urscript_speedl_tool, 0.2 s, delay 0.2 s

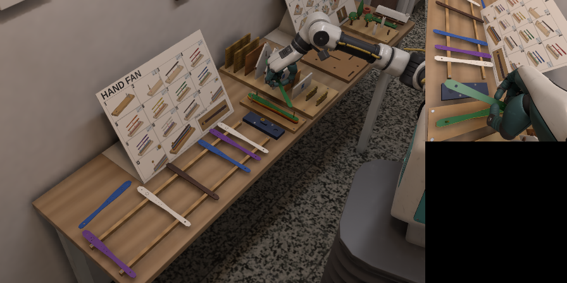R 209 948 1170, 0 100 3, -97 1 -23, 2, tips 18 33 107, 19 56 108, 7 43 70, -10 41 62, -22 40 56. Base. Camera 1866, 0 72 70, 100 0 0

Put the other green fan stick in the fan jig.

speedl(in_tool([-0.036, 0.004, 0.125, -0.10, -0.15, -1.03]), a=5)
rq_move(255)
set_thumb([0.000, 0.000, 0.000])
set_index([0.000, 0.000, 0.000])
set_middle([0.000, 0.000, 0.000])
set_ring([0.000, 0.000, 0.000])
set_little([0.000, 0.000, 0.000])
set_base([0.000, 0.000, 0.00])
